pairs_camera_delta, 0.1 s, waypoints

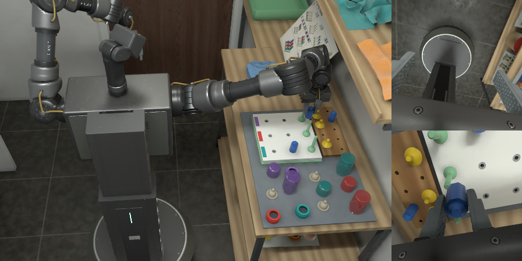R 466 -80 1746, -1 65 76, -100 5 -6, 29. L -288 -305 1783, -2 65 76, 100 -5 7, 110. Base. Camera 1458, 2 -64 -76

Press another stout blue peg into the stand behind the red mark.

R: position x=-50 y=+12 z=+14 rotation rx=+0.1 ry=-0.2 rz=+0.3 grip=-29 | L: position x=+0 y=+0 z=+2 | base forward=+0 left=+0 turn_left=+0.0
